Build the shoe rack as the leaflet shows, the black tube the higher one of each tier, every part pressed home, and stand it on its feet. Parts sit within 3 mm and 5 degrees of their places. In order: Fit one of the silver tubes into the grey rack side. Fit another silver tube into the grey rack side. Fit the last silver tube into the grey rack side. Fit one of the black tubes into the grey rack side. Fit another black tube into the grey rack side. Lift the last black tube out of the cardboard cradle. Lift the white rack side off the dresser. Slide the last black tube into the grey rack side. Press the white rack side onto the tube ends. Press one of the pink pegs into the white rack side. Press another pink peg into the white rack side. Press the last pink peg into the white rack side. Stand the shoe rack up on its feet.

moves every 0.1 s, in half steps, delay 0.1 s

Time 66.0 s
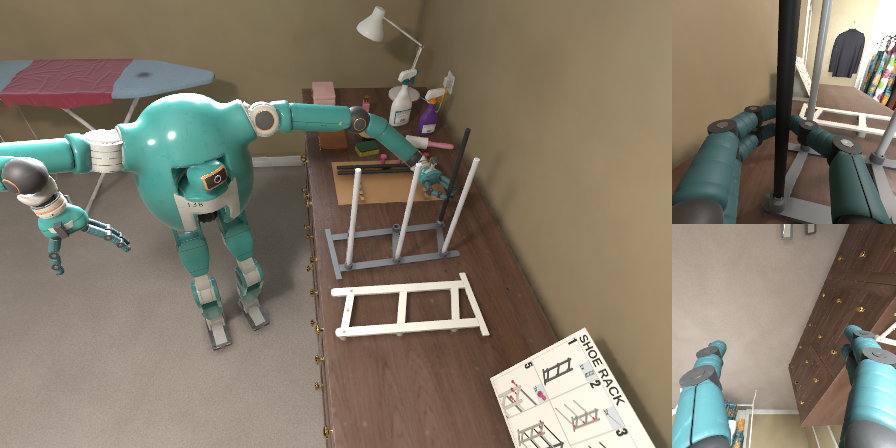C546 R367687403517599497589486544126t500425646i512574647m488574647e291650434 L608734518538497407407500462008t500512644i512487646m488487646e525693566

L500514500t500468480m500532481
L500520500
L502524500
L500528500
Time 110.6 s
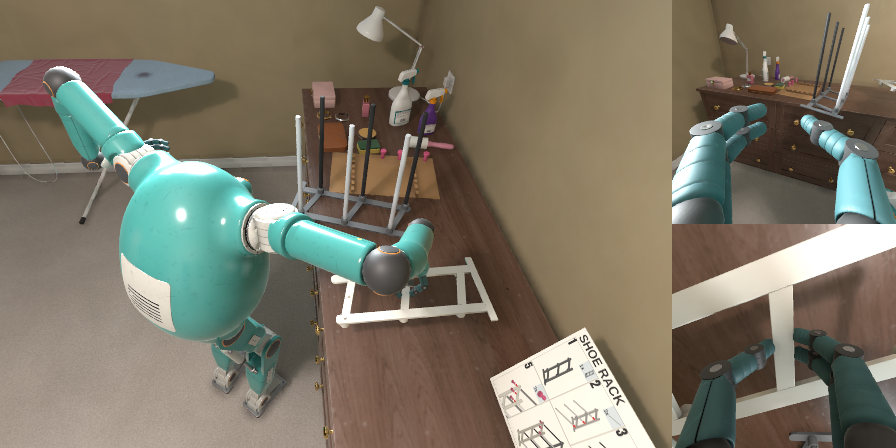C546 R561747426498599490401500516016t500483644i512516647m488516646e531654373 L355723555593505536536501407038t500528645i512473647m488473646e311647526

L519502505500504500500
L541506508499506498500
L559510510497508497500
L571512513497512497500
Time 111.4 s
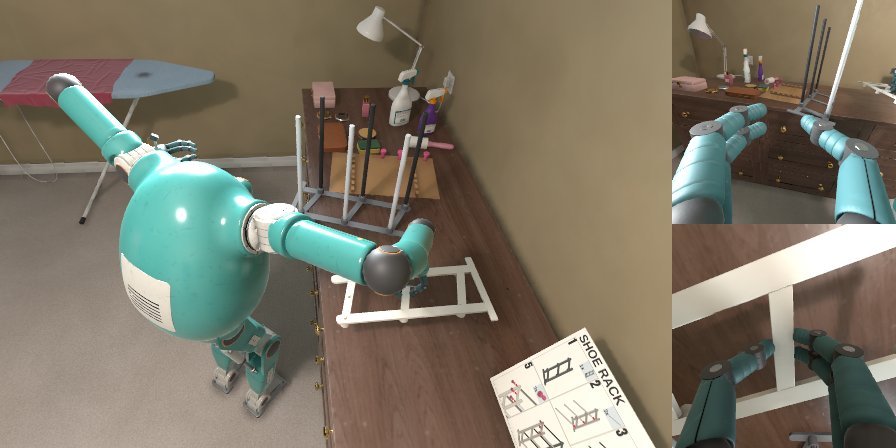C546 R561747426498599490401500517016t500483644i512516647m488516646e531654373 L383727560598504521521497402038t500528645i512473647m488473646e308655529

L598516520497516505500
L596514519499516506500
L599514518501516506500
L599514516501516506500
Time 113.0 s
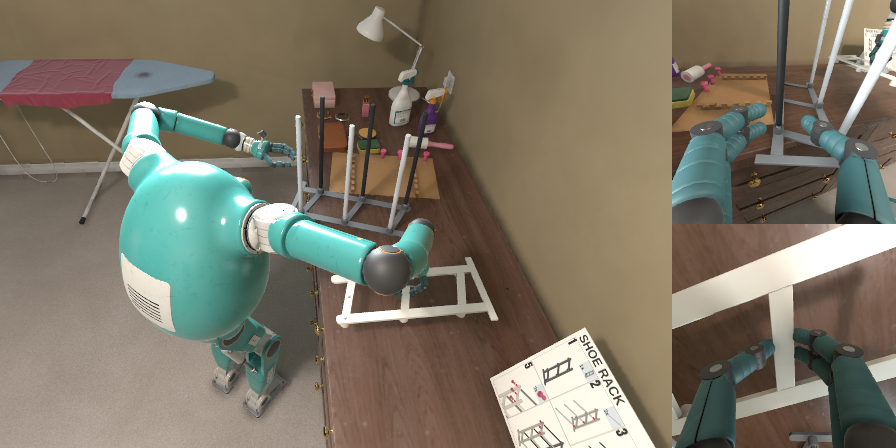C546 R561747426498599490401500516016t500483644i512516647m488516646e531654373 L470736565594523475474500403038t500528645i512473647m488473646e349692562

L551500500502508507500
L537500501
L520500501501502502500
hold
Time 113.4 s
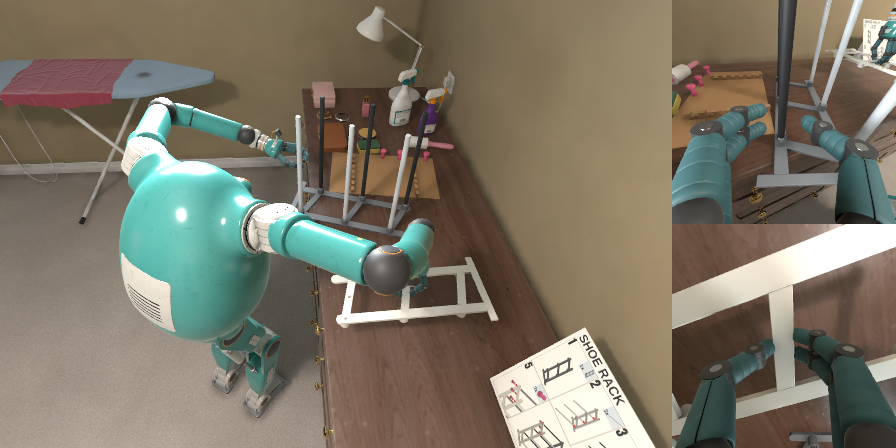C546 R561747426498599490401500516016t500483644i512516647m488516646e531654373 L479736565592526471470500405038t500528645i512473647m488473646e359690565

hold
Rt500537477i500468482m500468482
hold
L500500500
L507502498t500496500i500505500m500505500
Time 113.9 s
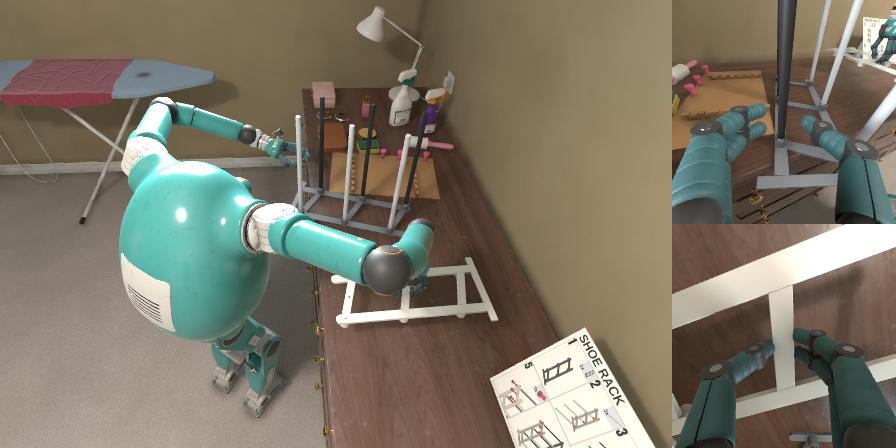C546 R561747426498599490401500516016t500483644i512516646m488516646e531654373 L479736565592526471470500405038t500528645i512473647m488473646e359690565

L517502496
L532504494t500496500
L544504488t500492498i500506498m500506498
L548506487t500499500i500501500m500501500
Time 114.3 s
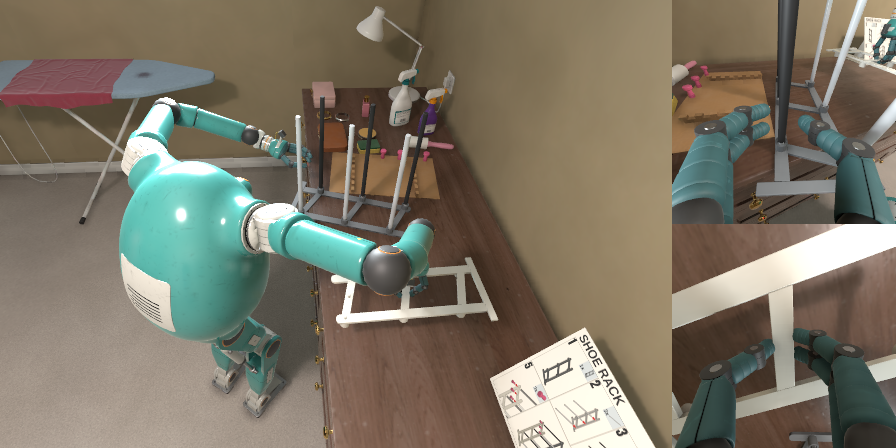C546 R561747426498599490401500517016t500483644i512516646m488516646e531654373 L484737564592526471470500405029t500524645i512477647m488477646e365691565

L546508489t500494499i500506499m500506499
L538510489t500503501i500498501m500499501
L527508492
L515506496m500497501
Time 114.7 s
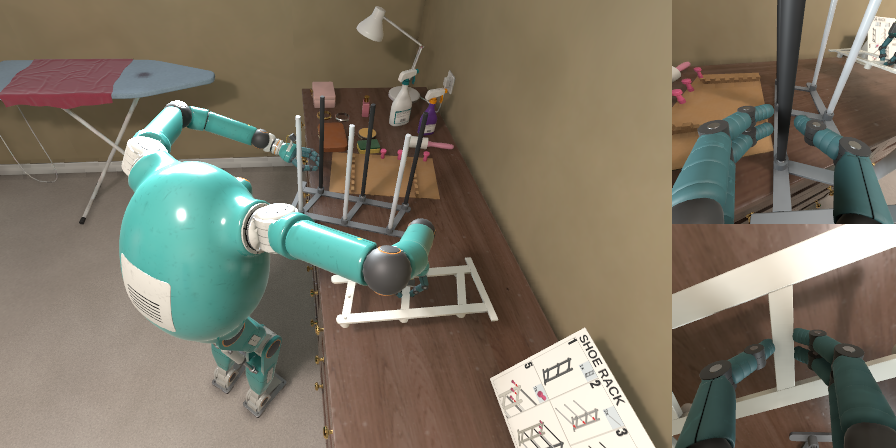C546 R561747426498599490401500516016t500483644i512516646m488516646e531654373 L493739561592526471470500405023t500520645i512480646m488480646e372694565

L507502498
hold
hold
Lt500497500i500504500m500504500
Lt500496500i500505500m500505500
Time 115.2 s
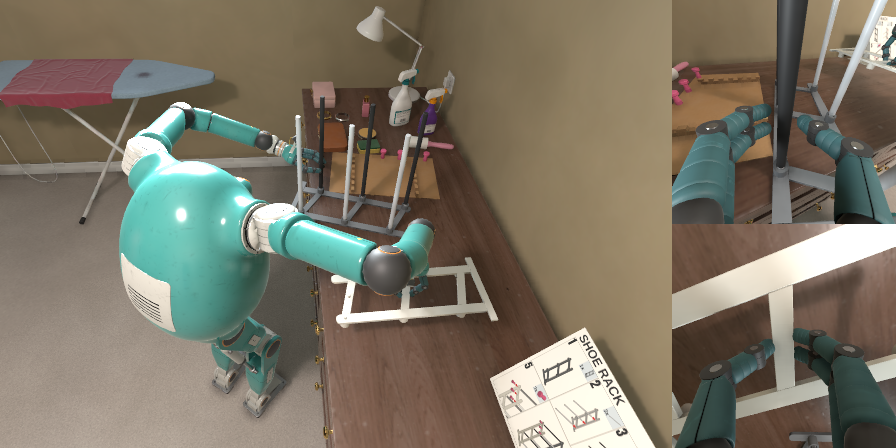C546 R561747426498599490401500516016t500483644i512516646m488516646e531654373 L494739561592526471470500405028t500523645i512478647m488478647e373694565

Li500505500m500505500
Lt500496500i500505500m500505500
Lt500496500i500505500m500505500
Lt500496500i500505500m500505500
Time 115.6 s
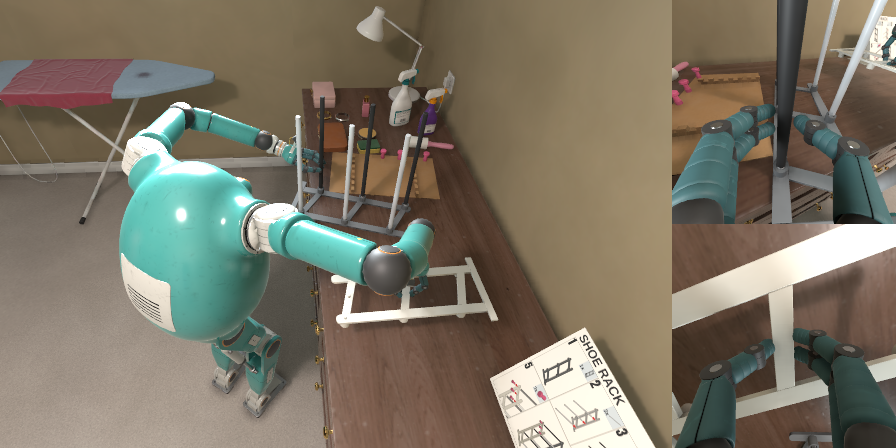C546 R561747426498599490401500516016t500483644i512516646m488516646e531654373 L494739561592526471470500405017t500518645i512484647m488484647e373694565

Lt500496501i500505500m500505500
Lt500501501i500505500m500501500
Lt500486494i500511495m500512495
Lt500471483i500522488m500523488
Lt500462473i500530482m500531482
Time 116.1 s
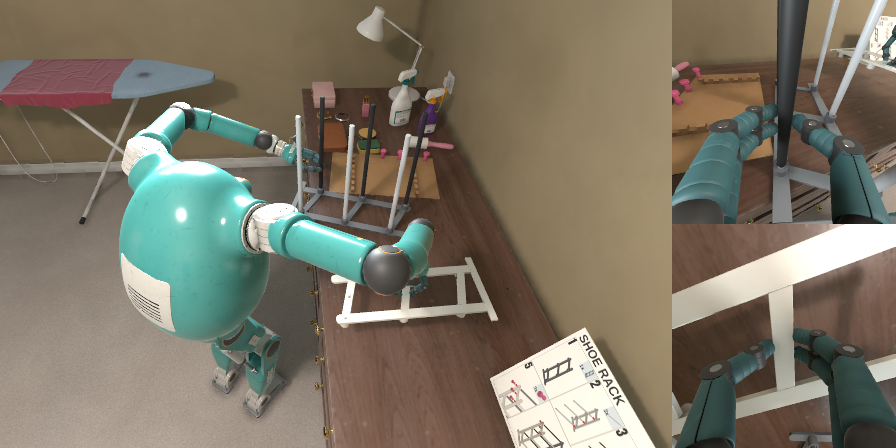C546 R561747426498599490401500517016t500483644i512516646m488516646e531654373 L494739561592526471470500405010t500515645i512488647m488487647e373694565

L503500495
L505500487500498500500i500530483m500531483
L510500478498496500500t500464476
L515498473498494500500
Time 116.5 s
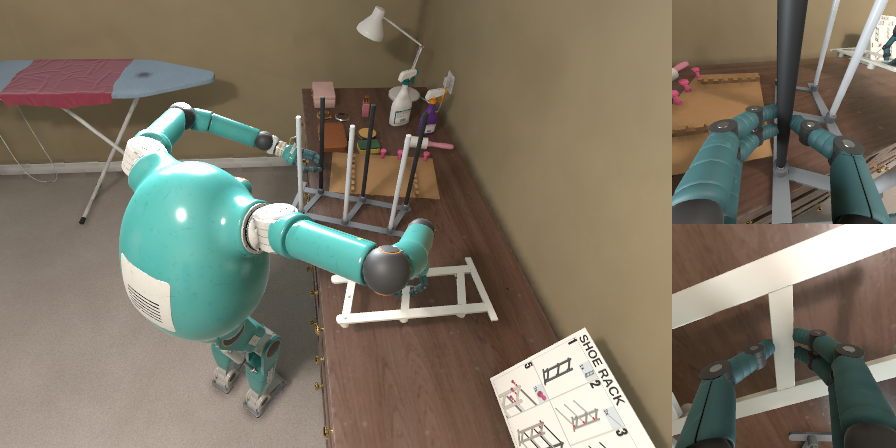C546 R561747426498599490401500516016t500483644i512516646m488516646e531654373 L495739559592526473471500404008t500513644i512488646m488488646e373695565

L519498464500494500500
L523498456500492500500
L526498451500490500500
L527496449500490500500
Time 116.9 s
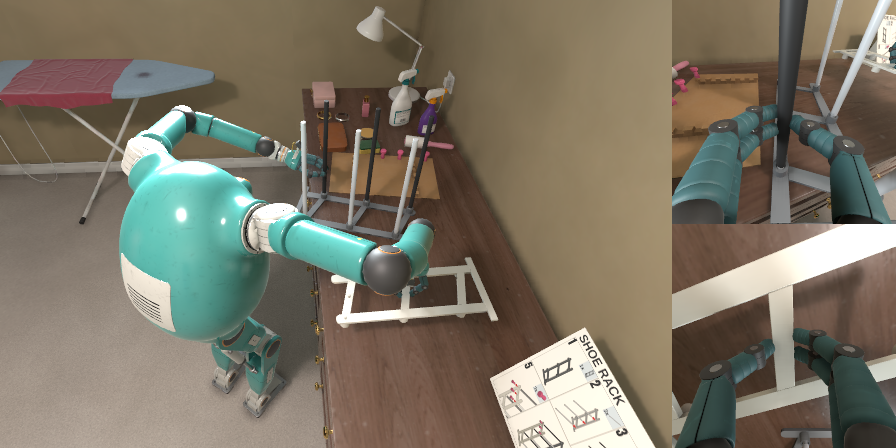C546 R561747426498599490401500516016t500483644i512516646m488516646e531654373 L500739551594527478477500403008t500513644i512488646m488488646e374700564

L529496449500490498500
L529496447499490498500
L527498447498490500500
L527498447500490500500
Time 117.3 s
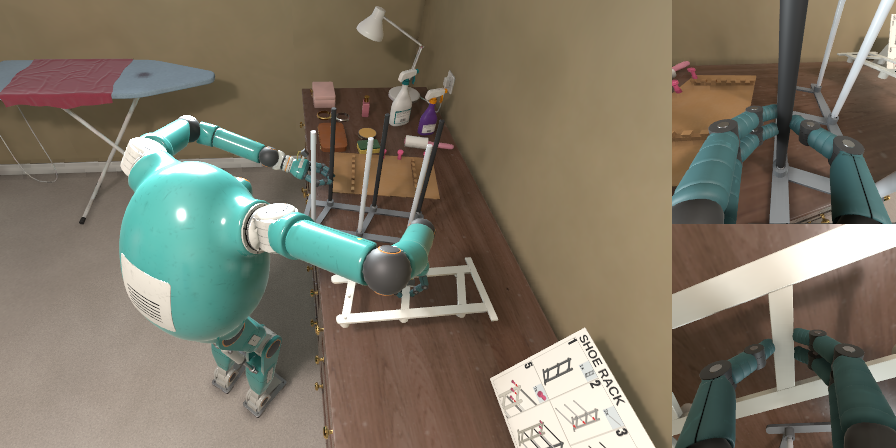C546 R561747426498599490401500517016t500483644i512516646m488516646e531654373 L506739540595526485485500401008t500513644i512488646m488488646e379709561

L527498447500490500500
L527498447500490500500e528556470
L527498447500490498500e531556464
L527498447499490498500
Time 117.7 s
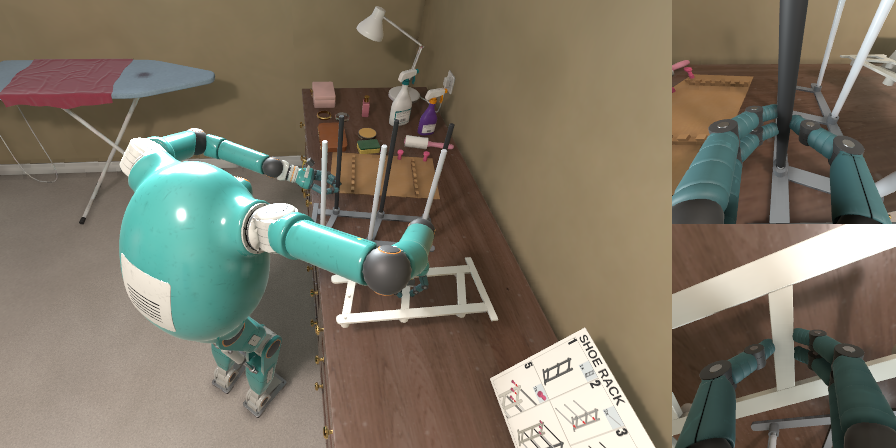C546 R561747426498599490401500516016t500483644i512516646m488516646e531654373 L512739528596527493493500400008t500513644i512488646m488488646e385720555

L527498447498490500500
L527500447500490500500
L527498447500490500500
Rt500537478m500467481 L527498447498490500500t500465476i500531482e545534459
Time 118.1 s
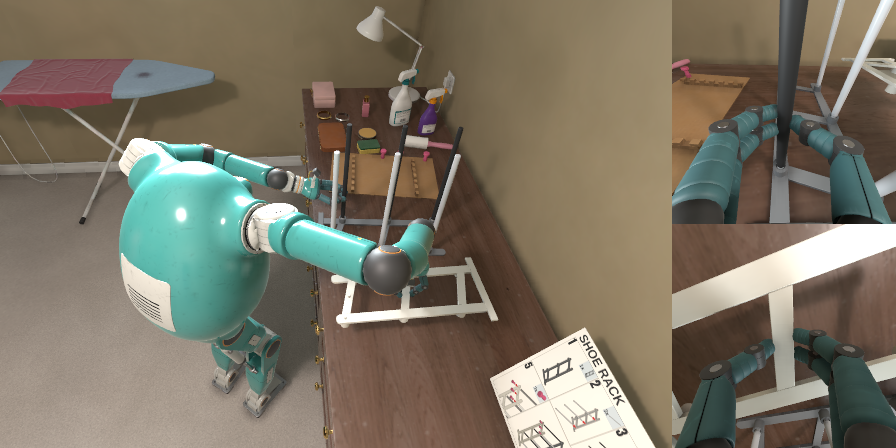C546 R561747426498599490401500516016t500483644i512516646m488516646e532654373 L517739517596527500500500400008t500513644i512488646m488488646e394729546

L524498450499490498500e541528460
L524500454500492498500e537526460
L520498462500494500500e532520462
L516500469500494500500e526514469
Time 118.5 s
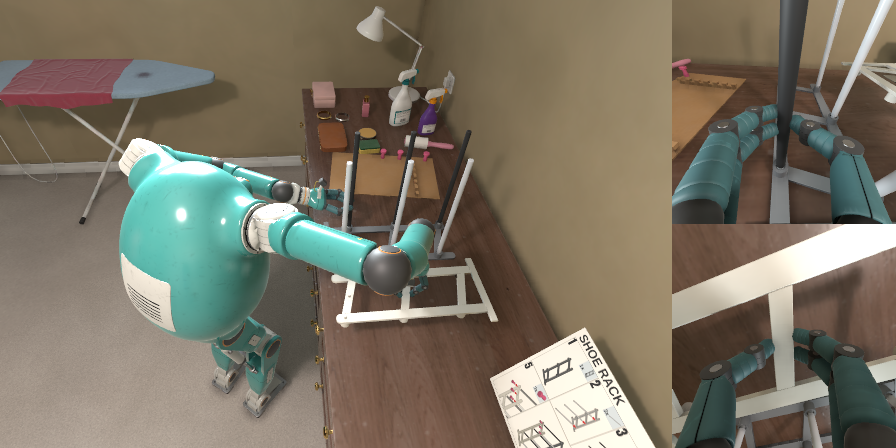C546 R561747426498599490401500516016t500482645i512515646m488515646e531654373 L523739507596526507507500400008t500513644i512488646m488488646e402734537

L512500478500496500500
L508500485498498500500
L504500493498498500500
hold
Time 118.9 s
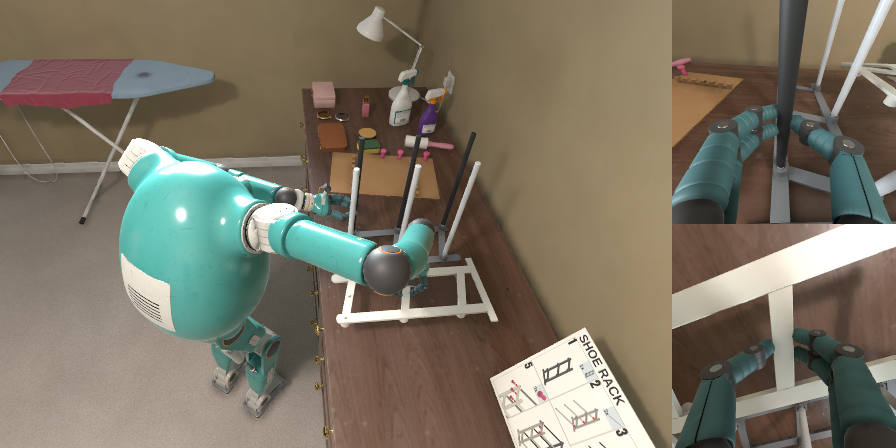C546 R561747426498599490401500517016t500482645i512515646m488515646e532654373 L525739502596527510510500401008t500513644i512488646m488488646e405736534

hold
Lt500472484i500524487m500524488
Lt500490496i500509497m500509497
Lt500501500i500499500m500499500
Lt500502500i500498500m500498500
Lt500503500i500497500m500497500
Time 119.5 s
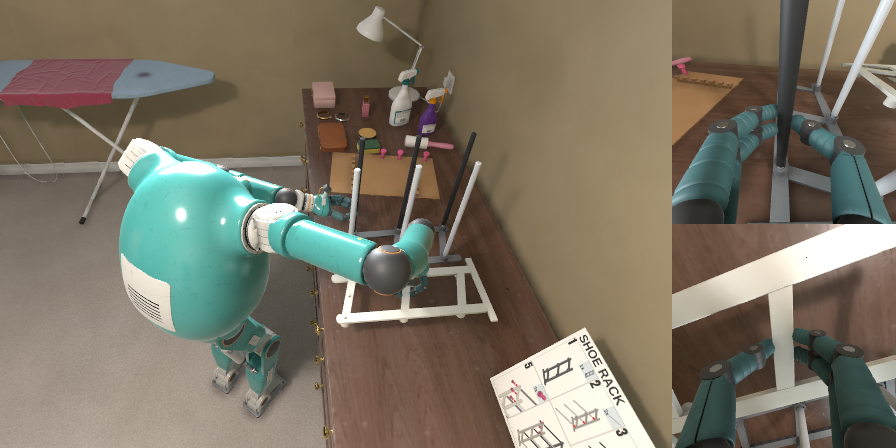C546 R561747426498599490401500516016t500482645i512515646m488515646e532654373 L525739502596526510511500401013t500516645i512486647m488486647e405736534

Lt500503500i500496500m500496500
Lt500513501i500487500m500487500
Lt500511501m500489500
Lt500508501
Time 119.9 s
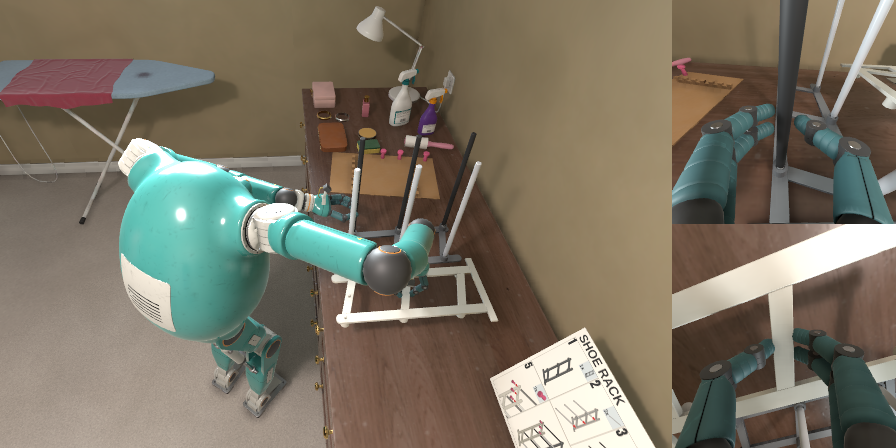C546 R561747426498599490401500517016t500482645i512515646m488515646e532654373 L525739502596526510510500401032t500525645i512477647m488476647e405736534

hold
L496500499i500499500
L480494497
L462490497
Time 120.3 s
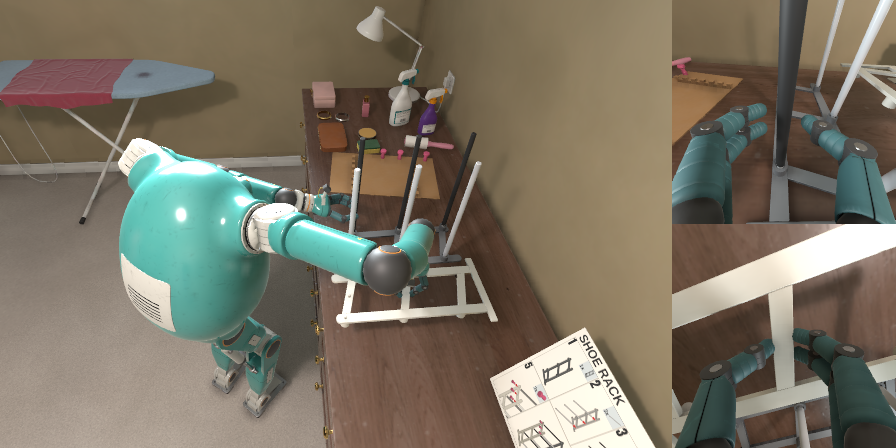C546 R561747426498599490401500516016t500482645i512515646m488515646e532654373 L523738502596526510511500401038t500528646i512473647m488473647e404736534

L443488505500502500500e456500526
L430488516500504502500e441492539
L425494537497508503500e423478553
L424500558497512505500e408462564
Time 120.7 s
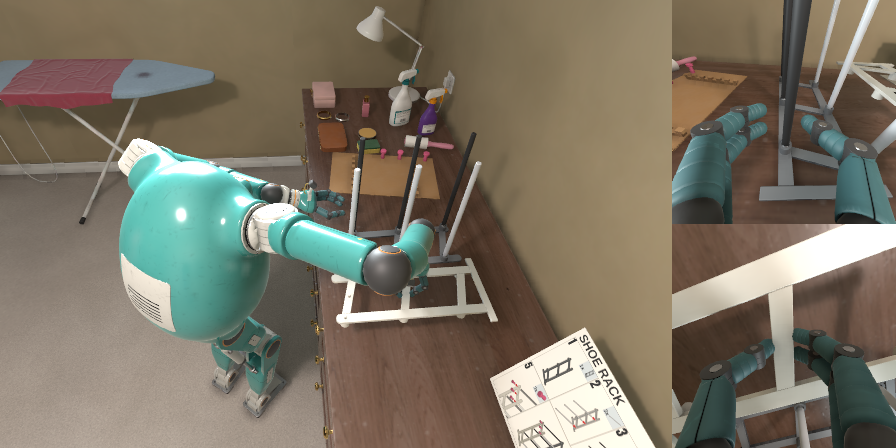C546 R561747426498599490401500517016t500482645i512515646m488515646e532654373 L509736506596528507507499400038t500528646i512473647m488473647e392735542

L424502568497514505500e399446566
L421502569497516503500e395436561
L420500565495514503500e394430548
L417500560495512503500e394428536
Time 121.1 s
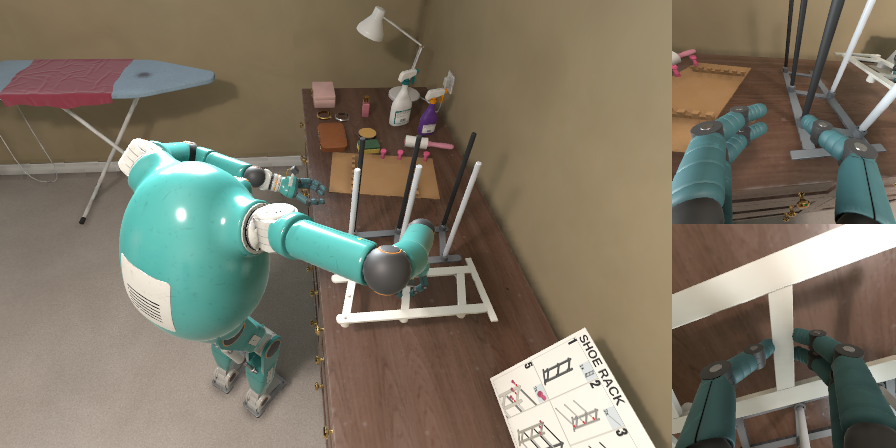C546 R561747426498599490401500516016t500482645i512515646m488515646e532654373 L492737521595531496497496400038t500528646i512473647m488473647e369722555

L414494555496512499500
L411496552496512499500
L410490548495510497500
L407488543495508495500
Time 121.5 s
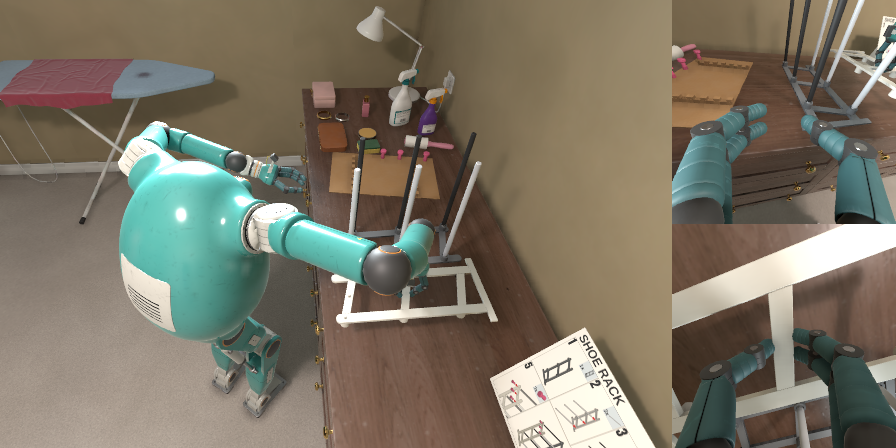C546 R561747426498599490401500517016t500482645i512515646m488515646e531654373 L473736532594530487489493401038t500528646i512473647m488473647e346706558

L404486538497508495500
L407484535497506497500
L407484535496504499500
L405484535496502501500
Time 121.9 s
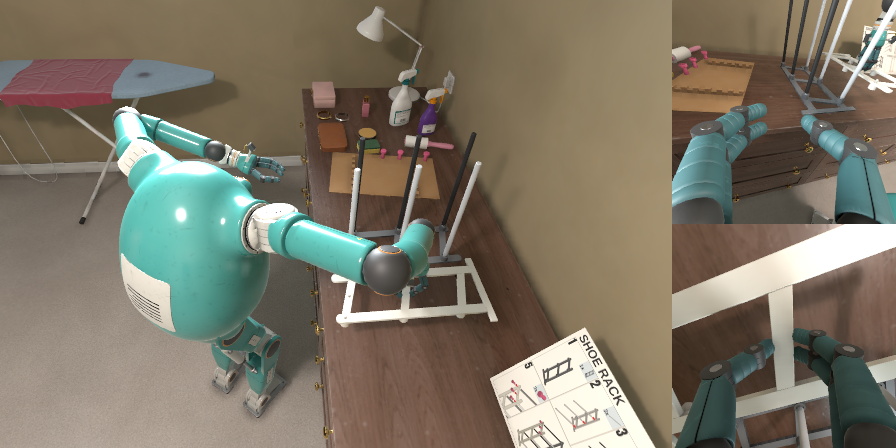C546 R561747426498599490401500517016t500482645i512515646m488515646e531654373 L453732540594528482484491402038t500528646i512473647m488473647e327690552

L404482532e435422455
L405482528497500503500e442424451
L403482526e447426446
L402482521499498504500e458426443
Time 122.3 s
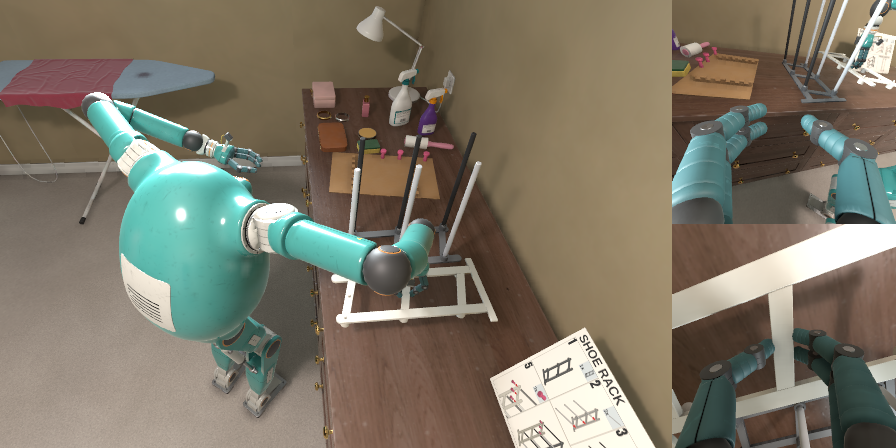C546 R561747426498599490401500516016t500482645i512515646m488515646e532654373 L431728547594529482485488402038t500528646i512473647m488473647e314673542

L399484517501496502500e467420442
L399490510502494500500
L402486507504494499500
L406492504504494501500
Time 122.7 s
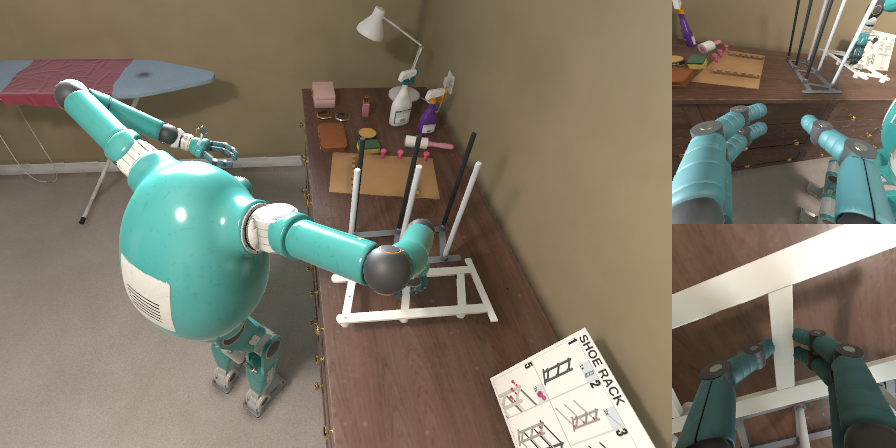C546 R561747426498599490401500517016t500482645i512515646m488515646e532654373 L409725550594531486489490401038t500528646i512473647m488473647e308656529

L419494503504494501500
L432494502502496499500
L446496501502498499500
L461498501502498500500
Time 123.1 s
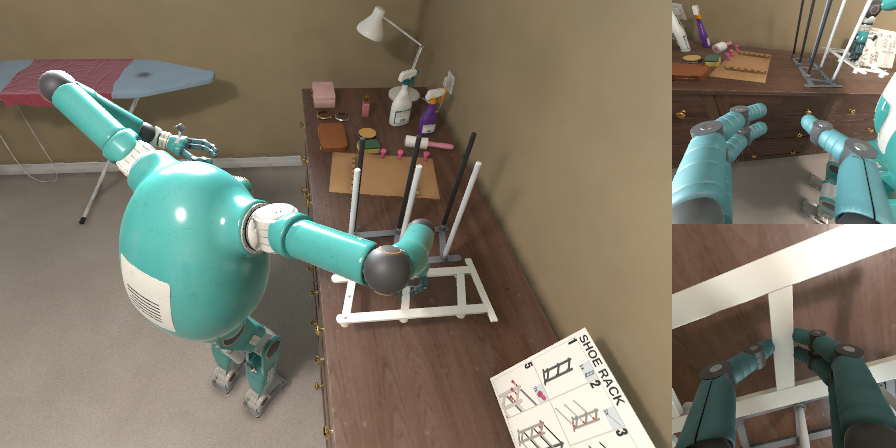C546 R561747426498599490401500517016t500482645i512515646m488515646e532654373 L394724551595531491493492401038t500528646i512473647m488473647e308647522

L479498501
hold
hold
hold
R501480494499506496500
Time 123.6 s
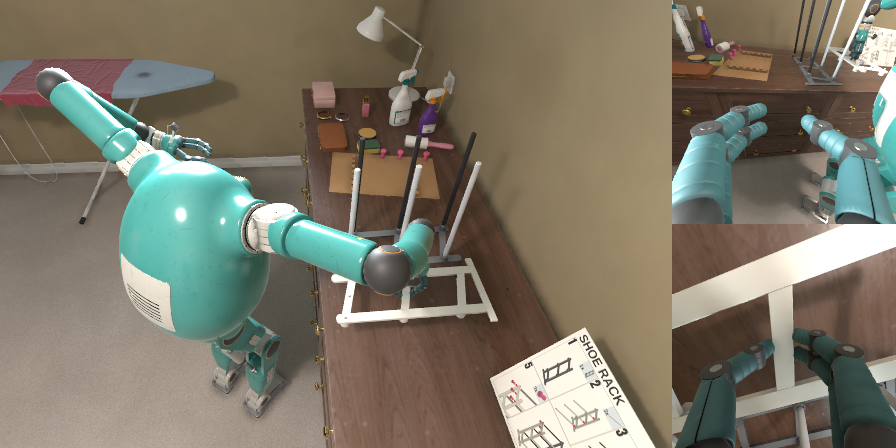C546 R561747426498599490401500516016t500482645i512515646m488515646e532654373 L391724551595531491493493400038t500528646i512473647m488473647e308646521

R503458488499514494500
R504440483500522490500
R507430479501526488500
R508416475499530487500
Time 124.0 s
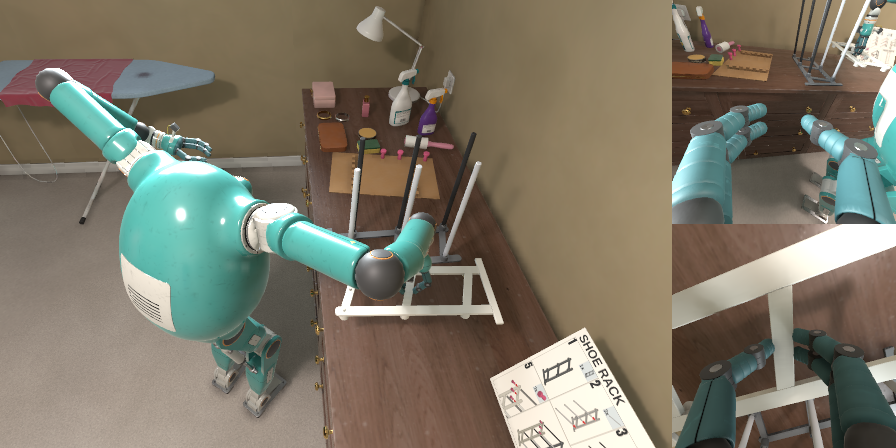C546 R563736422503599489405506531016t500482645i512515646m488515646e525652367 L391724551595531491493493400038t500528646i512473647m488473647e308646521

R509408473499534487500e464500469
R509408473501536488500
R508412475502538490500
R506418477501538494500
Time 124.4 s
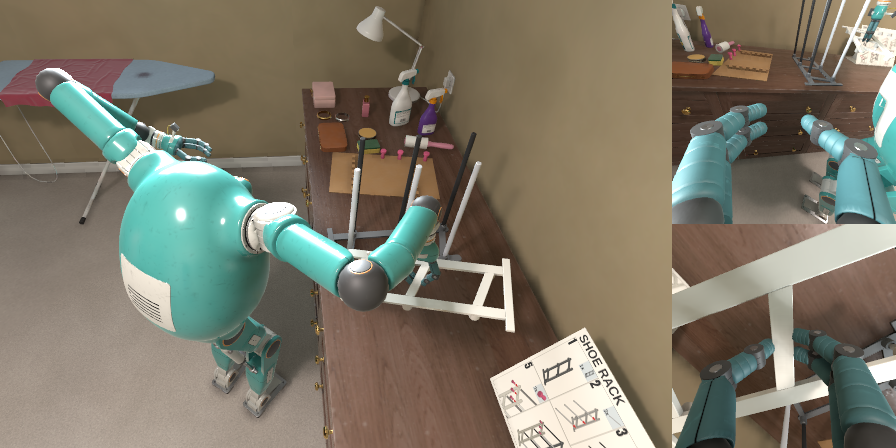C546 R565716416509599488417514555016t500482645i512515646m488515646e518651361 L391724551595531491493493400038t500528646i512473647m488473647e308646521

R505424479503536497500
R507428479504536499500
R505432481506538499500e495502497
R504436483508538502500
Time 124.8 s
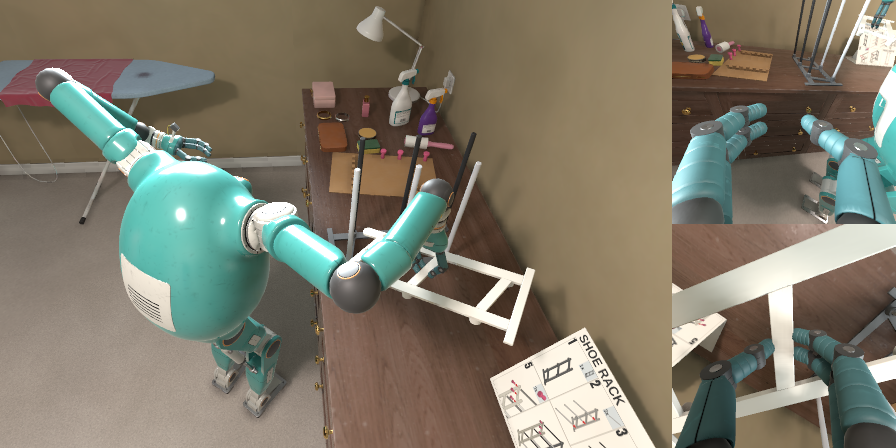C546 R566700412507599489436513576016t500482645i512515646m488515646e515651360 L391724551595531491493493400038t500528646i512473647m488473647e308646521

R504438483507536504500
R504440483507536504500
R502444484507536504500
R502444484509536504500
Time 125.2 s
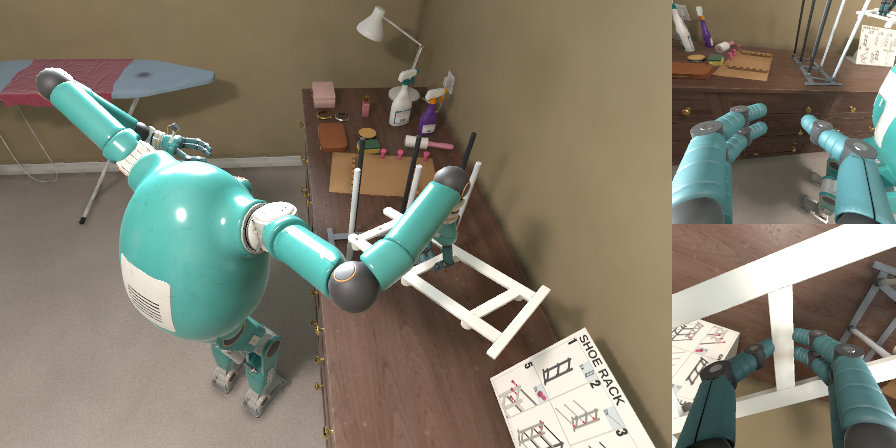C546 R566687408501600494460506591016t500482645i512515646m488515646e515650360 L391724551595531491493493400038t500528646i512473647m488473647e308646521

R502446484509536504500
R502448484509536504500e494480507
R501448486509534506500e494478509
R501448488509534506500e498480510
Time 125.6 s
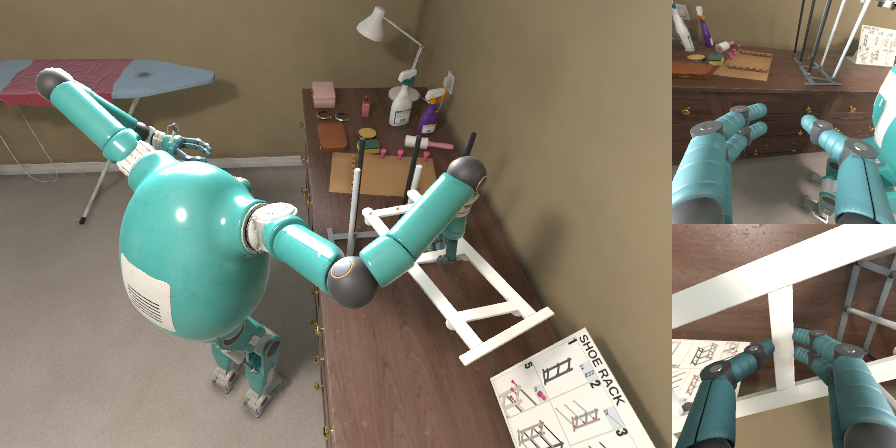C546 R567675405497600502486497599016t500482645i512515646m488515646e514646361 L391724551595531491493493401038t500528646i512473647m488473647e308646521

R500450492507536504500e493474511
R501450494507538504500e495474511
R501450496507536506500e501480513
R500450500507536506500e500476516
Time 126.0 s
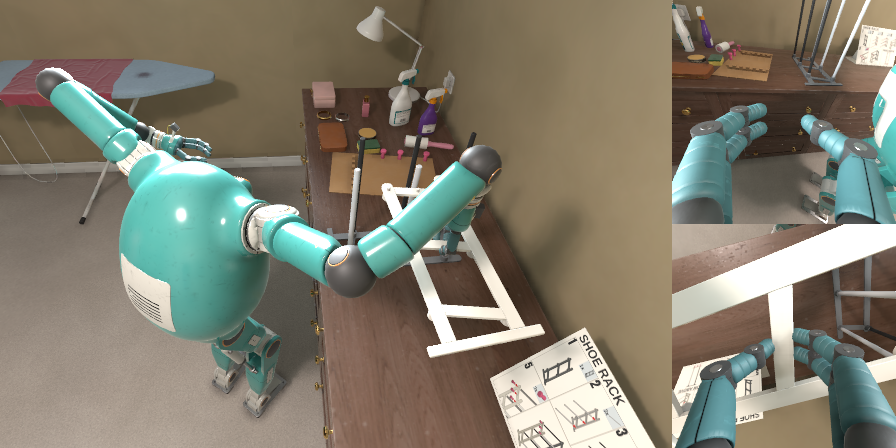C546 R567664404495599510513491599016t500482645i512515646m488515646e513641364 L391724551595531491493493400038t500528646i512473647m488473647e308646521

R501452506505536505500e493468519
R500454510503536503500e490464522
R498452516503538503500e489462526
R498456526503538505500e496464532
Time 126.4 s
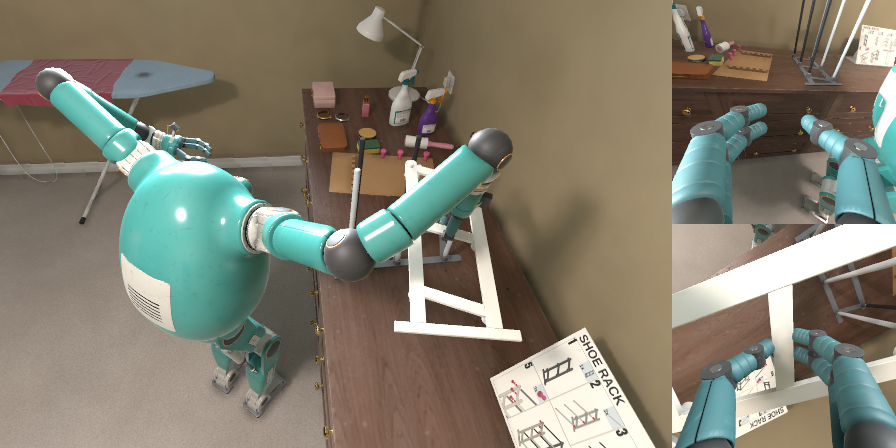C546 R567654406495599514541489591016t500482645i512515646m488515646e512634369 L391724551595531491493493401038t500528646i512473647m488473647e308646522

R499456537501536504500e499464537
R498460551497536505500e504464544
R497462563495536505500e508464551
R496470577495536505500
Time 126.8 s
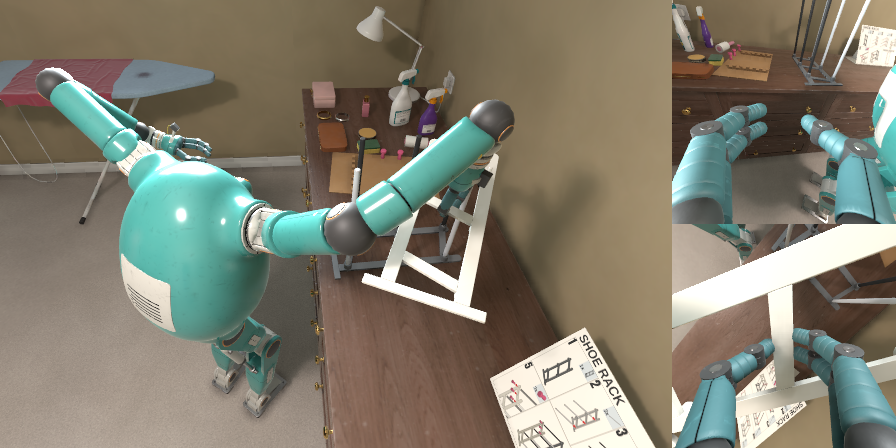C546 R567646417495599514564493576016t500482645i512515646m488515646e513626378 L391724551595531491493493400038t500528646i512473647m488473647e308646521

R495478587495536505500e517476558
R496486592495536505500e519484556
R497492590497536503500t500536479i500467481e522490553
R495498589497538503500i500468482m500465480e521494550
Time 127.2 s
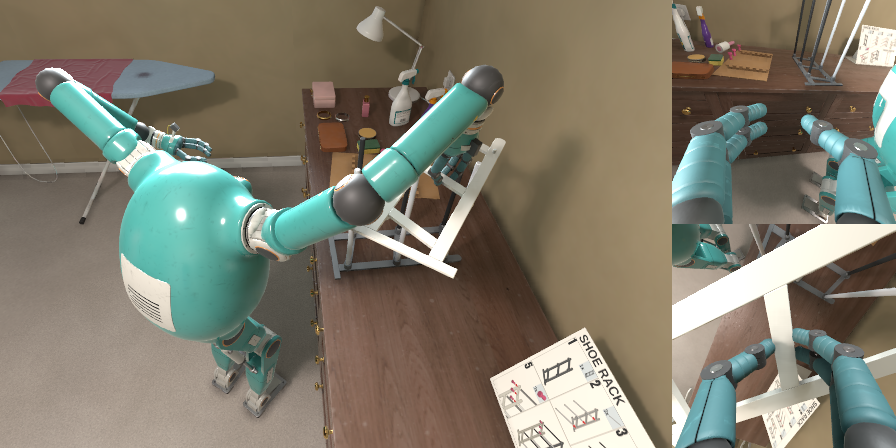C546 R567642436496599512582497557017t500484644i512515646m488519647e517622391 L391724551595531491493493400038t500528646i512473647m488473647e308646521

R492504593497540503500m500462479e520498552
R491508595498540501500e518498552
R493514597498542501500e517498558
R495516596500540500500t500537478m500466481e512500559
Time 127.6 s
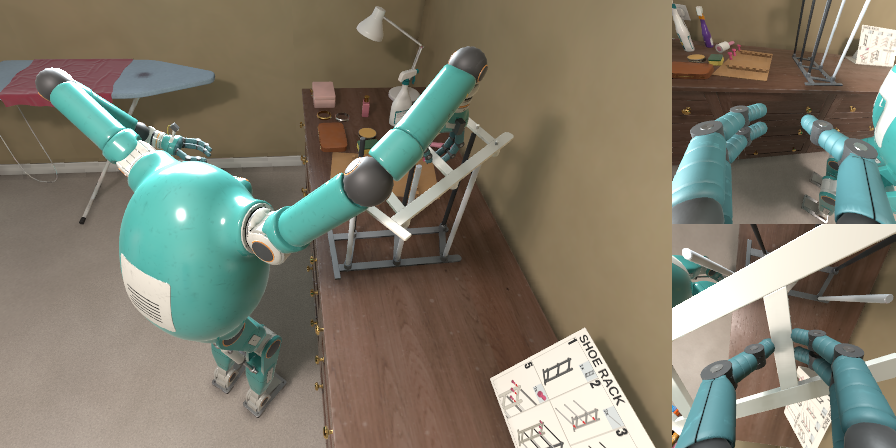C546 R566644457497599510595500530016t500482645i512514645m488516646e521621403 L391724551595531491493493400038t500528646i512473647m488473647e308646521

R495520598500538500500e511502564
R495520596500538500500e510504568
R494518593500536498500e508506568
R495520581500532500500e509510564
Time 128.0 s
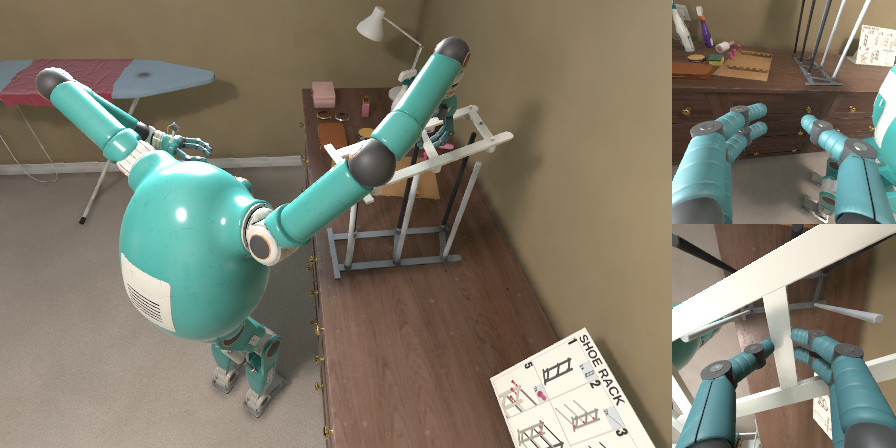C546 R565649478500600509600499502016t500482645i512514645m488516646e524622418 L391724551595531491493493400038t500528646i512473647m488473647e308646521

R496514569500526500500e511516558
R497510553500520500500e513520546
R499510539500516500500e518526535
R499502520
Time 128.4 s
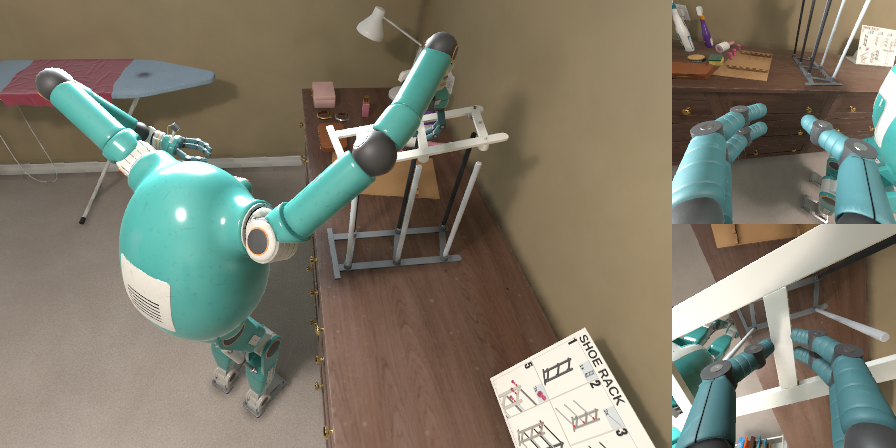C546 R564652490502600509599499486016t500482645i512514645m488516646e527626428 L391724551595531491493493400038t500528646i512473647m488473647e308646521

hold
Ri500470484
hold
R500498500500500502500
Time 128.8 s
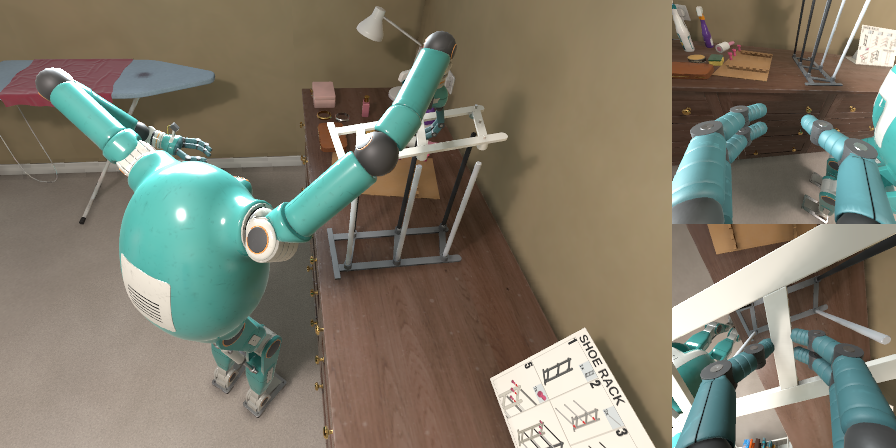C546 R564652491502600509599499485016t500482645i512514645m488516646e527627429 L391724551595531491493493400038t500528646i512473647m488473647e308646521

R501498502499504506500e512520517
R504502501498508510500e522534526
R507504496498508510500
hold
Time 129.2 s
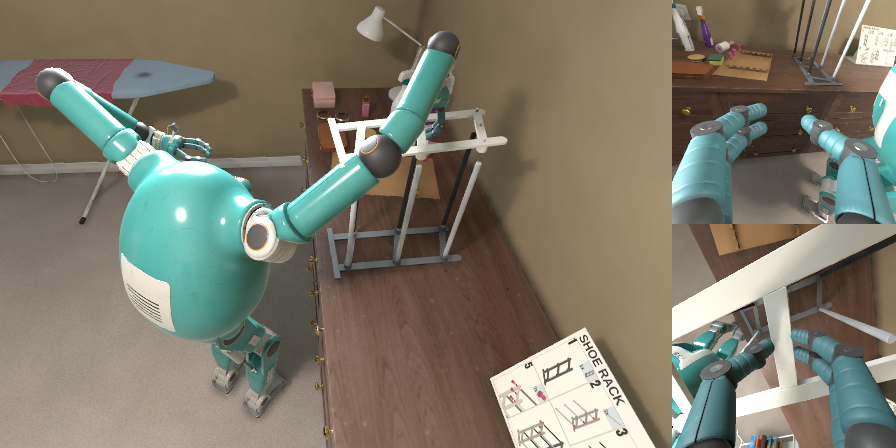C546 R565653491497600508598504481016t500482645i512514645m488516646e530632433 L391724551595531491493493401038t500528646i512473647m488473647e308646522

hold
hold
hold
R500500500
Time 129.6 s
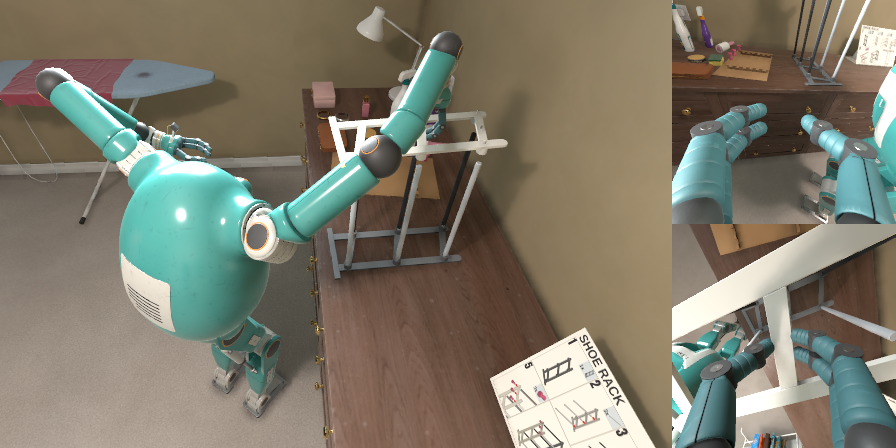C546 R565652490497600508598504481016t500482645i512514645m488516646e530631433 L391724551595531491493493400038t500528646i512473647m488473647e308646521

R500500500
R500504500
R500508500498502501500
R502510500
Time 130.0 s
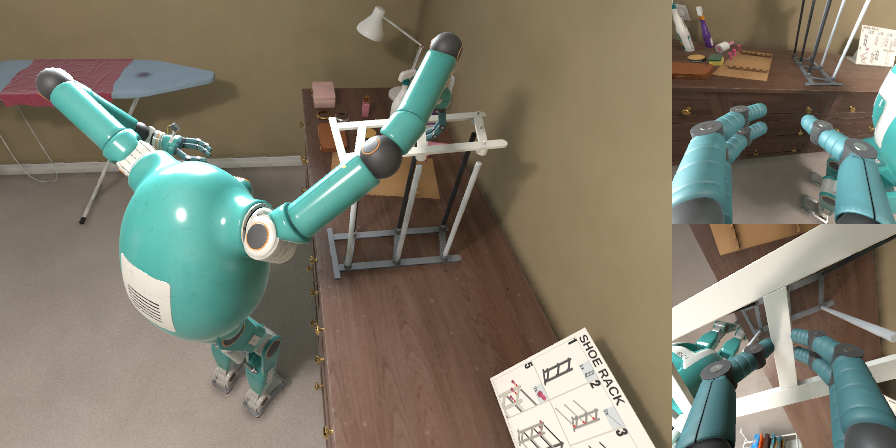C546 R565653490497600507598505480016t500482645i512514645m488516646e530632433 L391724551595531491493493400038t500528646i512473647m488473647e308646521

R501510502
R502510500500502502500
R502510500
R502510500500502502500
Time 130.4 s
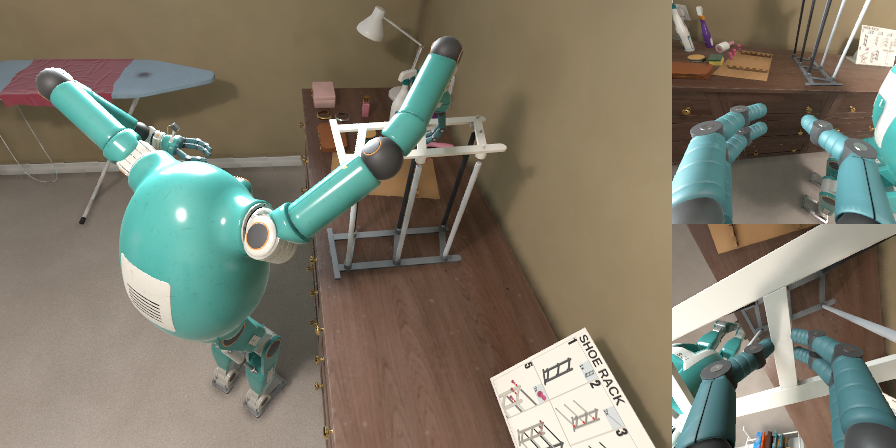C546 R566656491496600507598505479016t500482645i512514645m488516646e531633432 L391724551595531491493493400038t500528646i512473647m488473647e308646521

R502510500
R502510500498500501500
R502510500
R500510500
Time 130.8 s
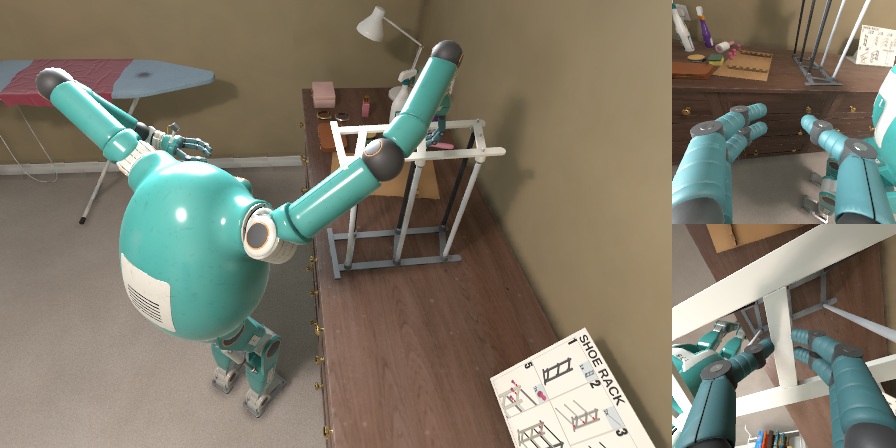C546 R566658491495600505597506479016t500482645i512514645m488516646e532633432 L391724551595531491493493400038t500528646i512473647m488473647e308646521

R500510500t500538477
R500510500
R500510500
R500510500
